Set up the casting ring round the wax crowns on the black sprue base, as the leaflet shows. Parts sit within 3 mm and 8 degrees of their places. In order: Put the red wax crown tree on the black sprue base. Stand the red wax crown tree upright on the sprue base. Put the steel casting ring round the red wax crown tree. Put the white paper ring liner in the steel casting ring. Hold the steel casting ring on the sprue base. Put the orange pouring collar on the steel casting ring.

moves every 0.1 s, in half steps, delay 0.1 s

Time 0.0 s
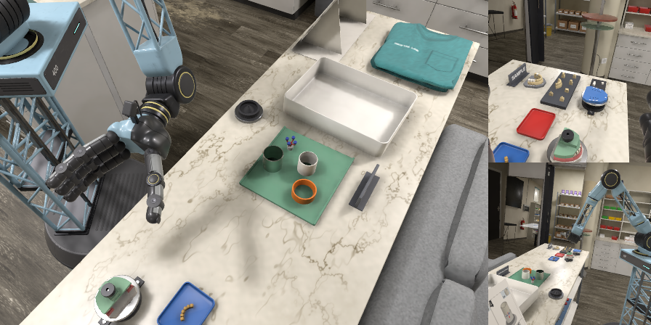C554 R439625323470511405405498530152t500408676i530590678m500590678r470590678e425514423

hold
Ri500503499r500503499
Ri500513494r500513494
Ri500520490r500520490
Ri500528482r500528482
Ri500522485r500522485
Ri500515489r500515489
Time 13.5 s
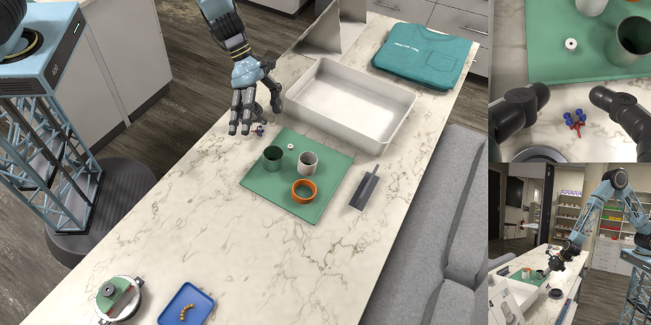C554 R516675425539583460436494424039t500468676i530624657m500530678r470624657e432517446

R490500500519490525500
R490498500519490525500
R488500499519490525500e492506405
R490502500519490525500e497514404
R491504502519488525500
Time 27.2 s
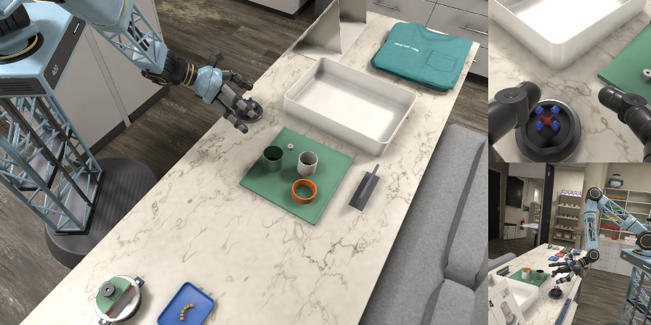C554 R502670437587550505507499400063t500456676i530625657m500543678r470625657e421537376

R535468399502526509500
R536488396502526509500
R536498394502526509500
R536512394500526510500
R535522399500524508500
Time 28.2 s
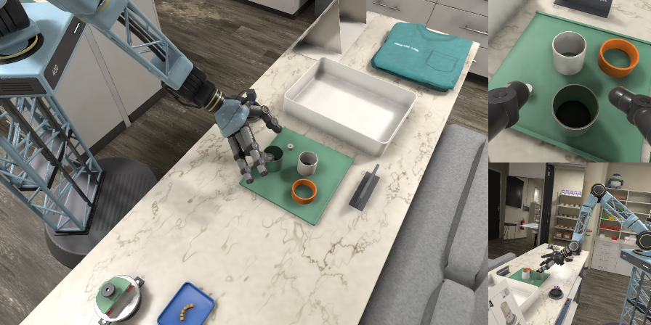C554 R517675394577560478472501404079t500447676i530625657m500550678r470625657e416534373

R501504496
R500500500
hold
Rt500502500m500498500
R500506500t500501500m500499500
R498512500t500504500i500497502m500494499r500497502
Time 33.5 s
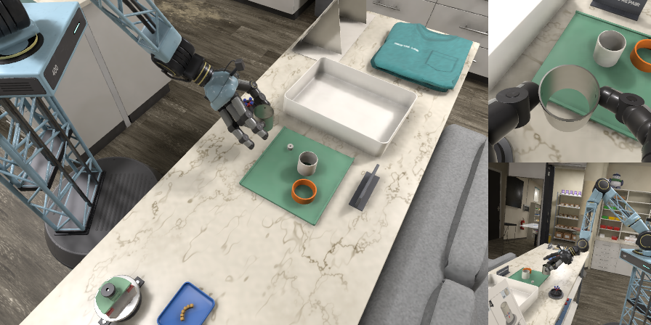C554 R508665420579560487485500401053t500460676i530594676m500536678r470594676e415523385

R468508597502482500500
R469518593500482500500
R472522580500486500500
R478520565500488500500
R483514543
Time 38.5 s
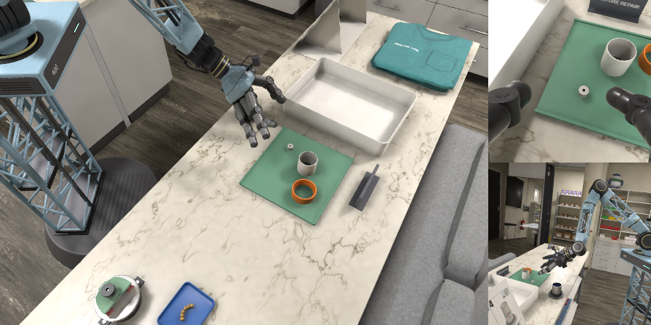C554 R524667415576559472465500406074t500450676i530625657m500547678r470622660e426530390

R565524411496530499500
R565530413496528499500
R556532423498524500500
R547530435498520500500
R534522453498514500500
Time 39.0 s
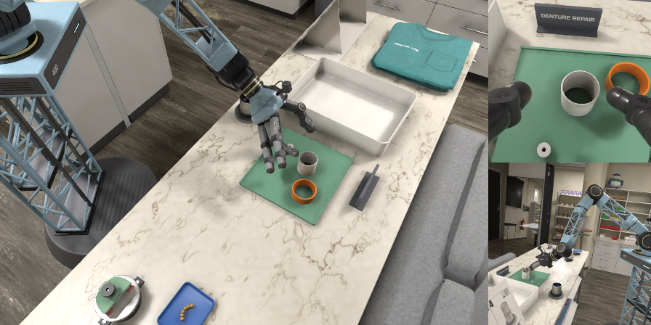C554 R539674394568558455445499417074t500450676i530625657m500547678r470622660e434540390

R522518470498508500500
R511508488
hold
R500500500
hold
Rt500502500m500498500r500503497
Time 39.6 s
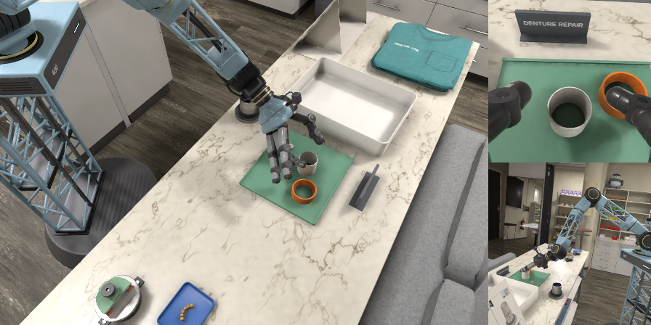C554 R542676390566558452442498418074t500450676i530625657m500547678r470622660e436544390

R498502500t500501500m500499500
R498508500500498500500t500504500i500497502m500494500r500502498
R496516499500492498500t500501500i500499500m500499500r500504497
R496522499500490498500i500501500m500499500
R496526499500492500500t500504500i500500501m500495500r500503497
R498528500t500501500i500501499m500499500r500502498
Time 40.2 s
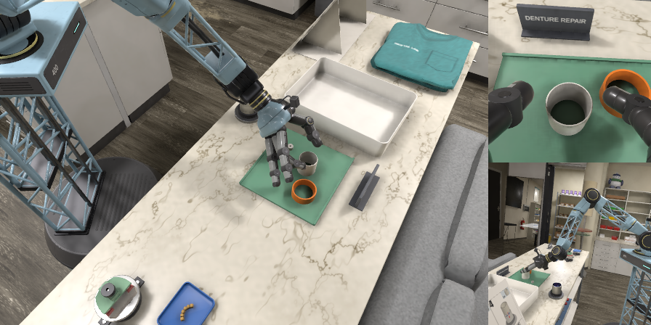C554 R541680390569557455446499416069t500452676i530624657m500544678r470623658e436546387

R500526500500498500500t500502500m500497500r500501499
R500518500i500501499m500501500
Rm500501500
hold
Rm500501500
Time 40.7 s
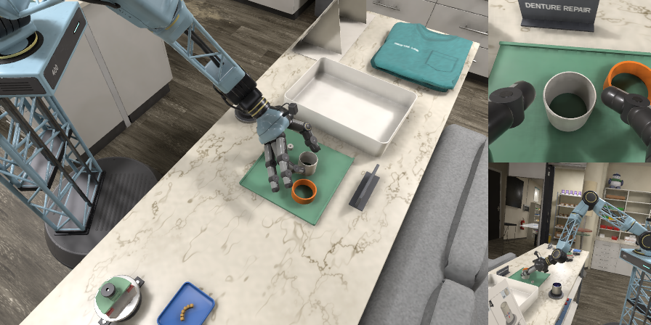C554 R541684390569557456447499415065t500454676i530625656m500543678r470624657e437549386

hold
Rt500502500m500498500
Rt500505500m500495500
hold
Rt500505500m500495500
Rt500505500m500495500
Rt500505500m500495500
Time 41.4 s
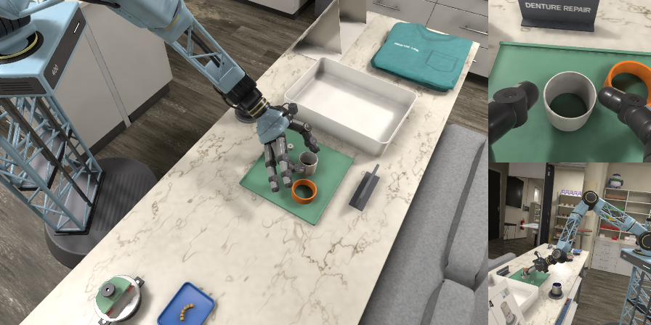C554 R541684390569557456447499415056t500458676i530625657m500538678r470624657e437549386

Rt500505500m500495500
Rt500505500m500495500
Rt500502499i500499501m500497499
Rt500504499i500495504m500493498r500496504
Rt500505498i500493506m500490497r500493506
R500492500i500493506m500491498r500493506
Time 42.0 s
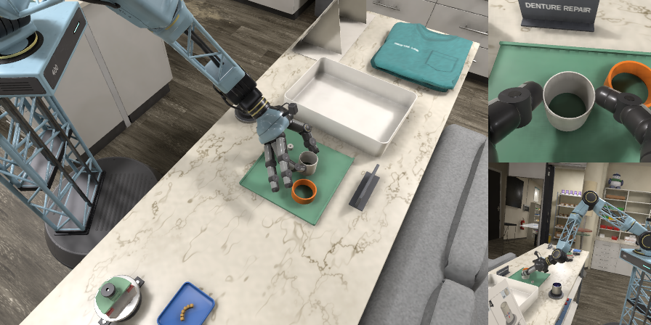C554 R541684390569557456447499415048t500462676i530622659m500534678r470623658e437549386

R500482500t500506499i500492506r500492506
R500468500i500492506r500492506
R500460500i500492506r500492506
R500462500i500492505r500492505
R498474500i500492505r500492505e484482496
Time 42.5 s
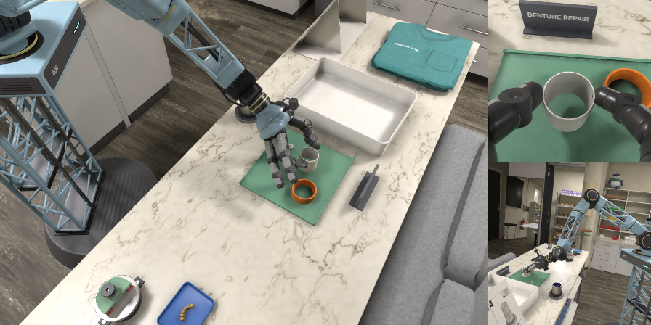C554 R541678390569557456447499415047t500463676i530611668m500533678r470611668e434543387

Ri500492505r500493504e491492494
R500496500i500492505r500492504
Ri500492504r500493504
hold
Rr500495502
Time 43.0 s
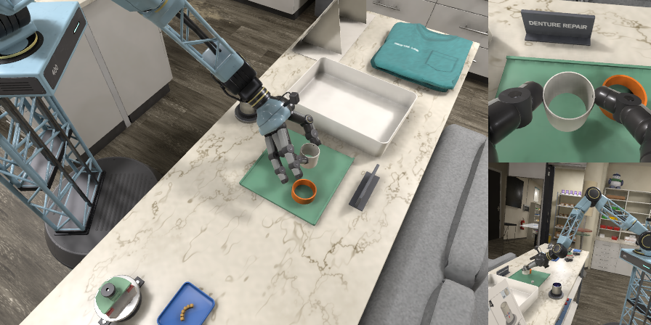C554 R541675390569557456447499415047t500463676i530599675m500533678r470600674e433542387

R495496505502498500500i500497501r500497501
R488488514502496500500
R479476528500492500500r500498501
R469466542500488500500
R457458559500484500500
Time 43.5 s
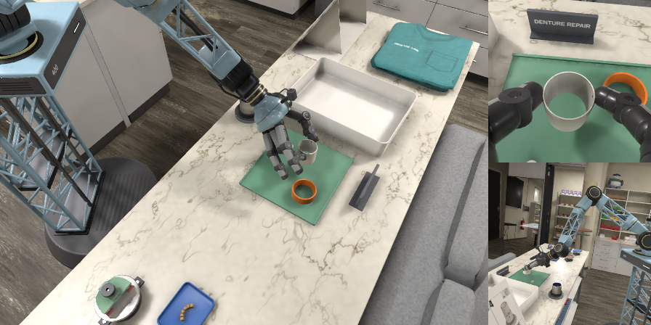C554 R538672394571558459451499413047t500463676i530595676m500533678r470596676e430537388

R448454570500482500500
R442458578500480500500
R438466584500478500500
R435474587500476500500
R435484587500474500500
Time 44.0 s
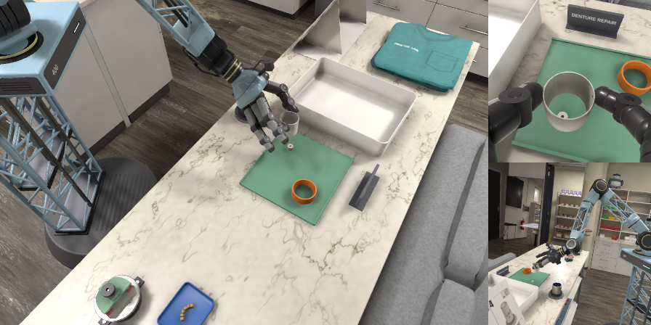C554 R524662413577558472466499406047t500463676i530595676m500533678r470595676e422525391

R435496587500472500500e483488496
R435504587502472500500
R435510587502474500500
R440512586500474500500
R449514576500476500500
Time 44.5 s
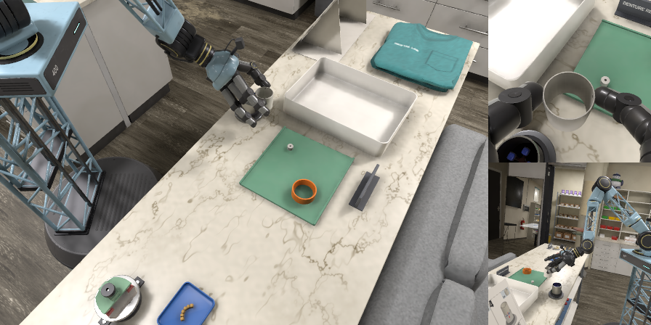C554 R508662436581558490488499401047t500463676i530595676m500533678r470595676e421523392

R457512559502480499500
R470508540502484499500
R482506524500490500500
R493502511
hold
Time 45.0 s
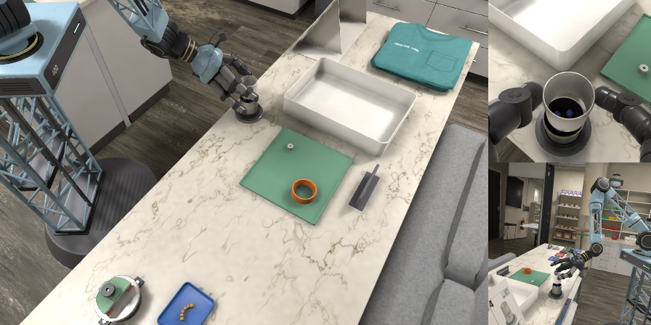C554 R499664448582558501502499400047t500463676i530595676m500533678r470595676e422525391

R500500500
hold
hold
R500504500
R500508498
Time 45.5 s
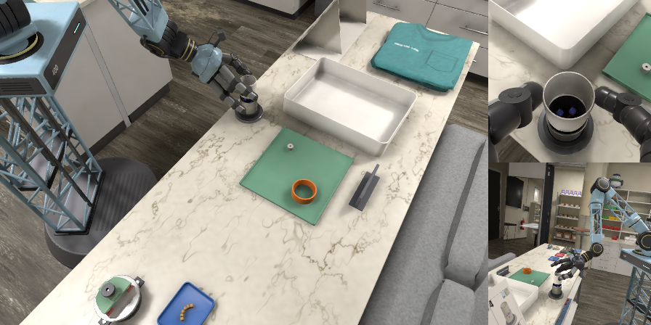C554 R499665448582558501502499400047t500463676i530595676m500533678r470595676e422525391

R502512499
R502512500
R500512502
R498512501
R500512500
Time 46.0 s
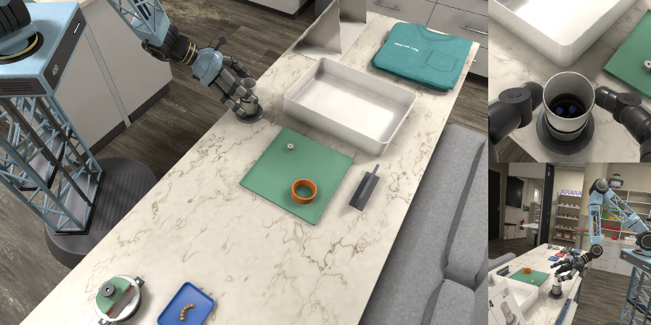C554 R499668448582558501502499400047t500463676i530595676m500533678r470595676e425529390

R500512500
R500512500
R498510500
R500510500
R500512500
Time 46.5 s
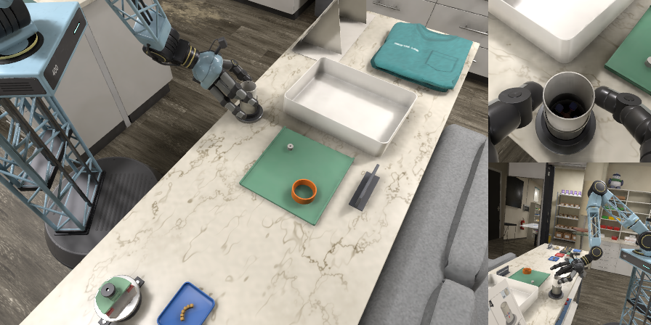C554 R499671448582558501502499400047t500463676i530595676m500533678r470595676e427532390

R500512500
R500512500
R500512500
R500512500
R500510500
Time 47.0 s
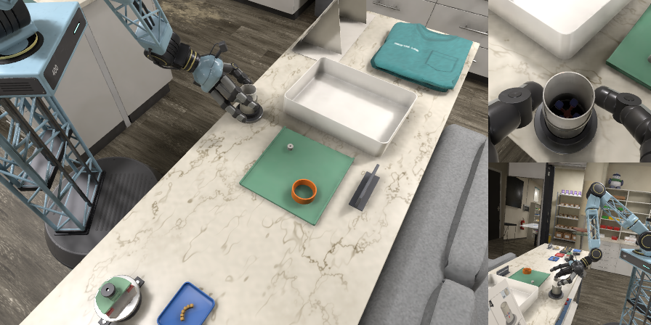C554 R499674448582558501502499400047t500463676i530595676m500533678r470595676e429535389

R500510500
R500512500
R500512500
R500510500
R500510500
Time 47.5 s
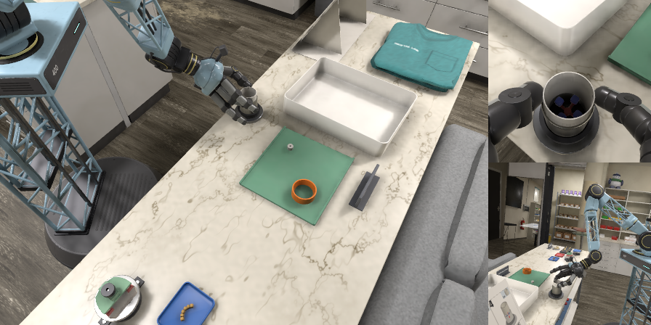C554 R499677448582558501502499400047t500463676i530595676m500533678r470595676e431538388

R500512500
R498512500
R498508500
R500500500
hold
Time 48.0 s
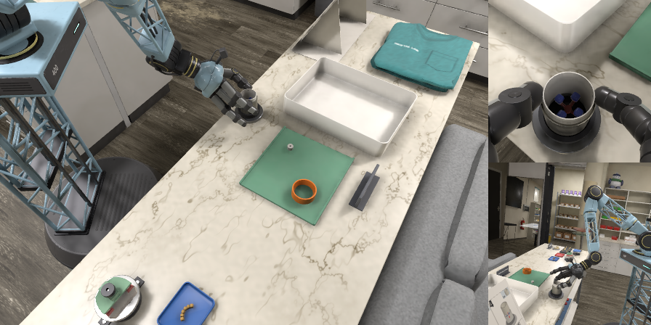C554 R499678448582557501502499400047t500463676i530595676m500534678r470595676e432540388

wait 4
R498500500t500505499m500493499
R498500500500498500500t500502500m500497500
Rt500499500m500501500
hold
Rt500499500
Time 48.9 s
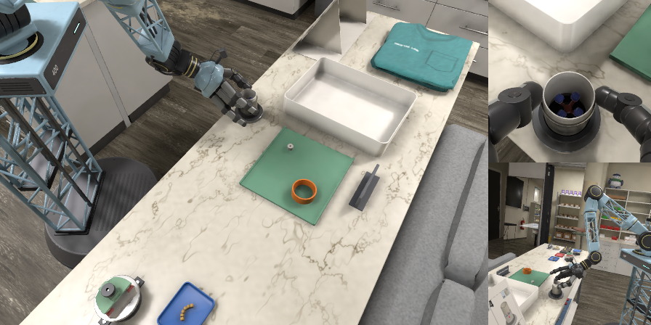C554 R499678448582558502503499400050t500461676i530595676m500535678r470595676e432539387

Rt500499500m500501500
Rt500498500m500502500
Rt500495500m500504500
Rt500495500
Rt500497500i500507497m500503500r500507497
R500496498t500499500i500518490r500517491
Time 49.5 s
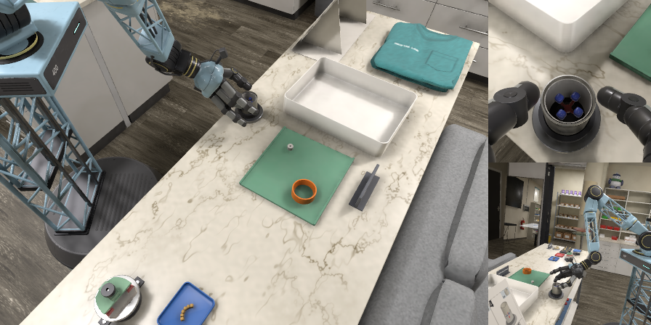C554 R499678448582558502503499400058t500457676i530596676m500539678r470596676e432540387

R503486497t500497500i500520488m500505500r500517490
R505474489500502500500t500494500i500518488m500508500r500516490
R513462470500506500500t500490500i500514490m500511500r500514490
R525454448500510502500t500488500i500510493m500512500r500512491
R537458425499514504500r500507493
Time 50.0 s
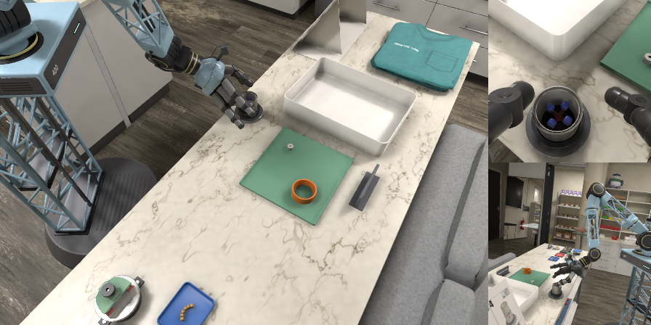C554 R502671442582558499499499400077t500449676i530622659m500549678r470620661e425532388

R545466408497516503500i500502498r500504496
R550480397497518503500r500504496
R551490393497518503500i500502498r500503497
R551498393497518503500i500503497r500503497
R553500393497516503500r500503497
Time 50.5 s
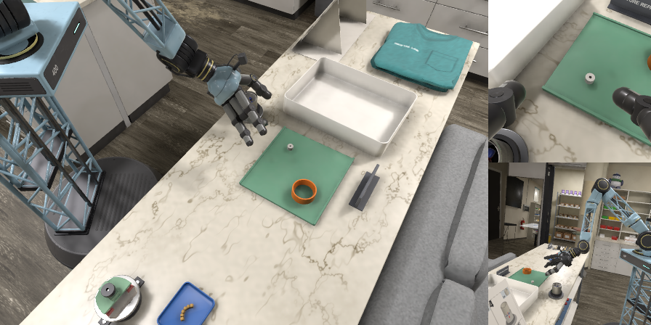C554 R514667416579560486484497401087t500444676i530622659m500554678r470620661e418525386

R553500392497516503500r500503497
R551500393499516504500i500504496r500503497
R551500393499516506500
R552506395497514505500r500503497
R549522399497514503500r500503497e518532484
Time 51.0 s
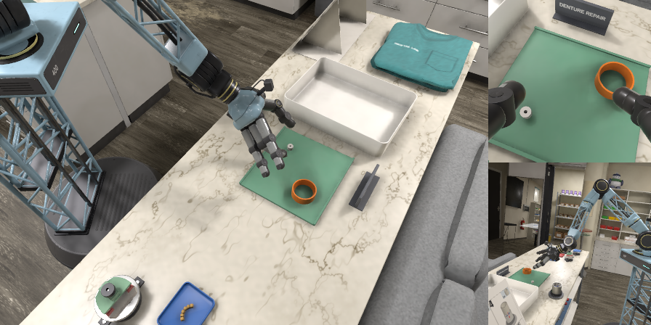C554 R528667389574563475472494404087t500444676i530622659m500554678r470617664e418527383

R544542406497512503500
R536554418499510504500r500505496
R529558439500508502500r500506495
R520548462
R510534476498504500500r500505496
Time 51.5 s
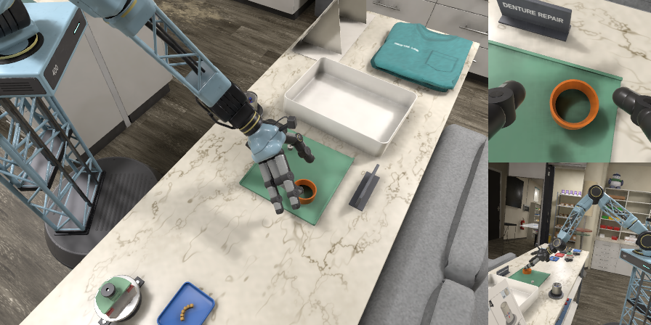C554 R537679370570564469465493407087t500444676i530622659m500554678r470619662e424540377

R505514489r500505496
hold
R500500500r500503497
hold
Rt500502500i500503497m500498500
R500504500t500501500m500499500
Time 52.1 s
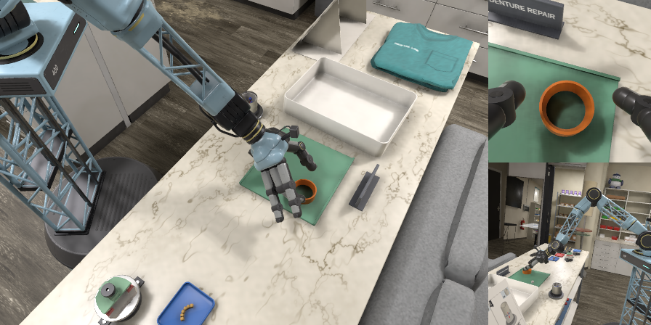C554 R538681368570564467464492407087t500444676i530622659m500554678r470621660e426542377

R498512500t500504500i500501499m500494500r500502498
R496522499t500501500i500503497m500499500r500504497
R496530501m500499500
R498534501t500504500i500503498m500495500r500503498
R500534500t500501500i500504496m500499500r500502498
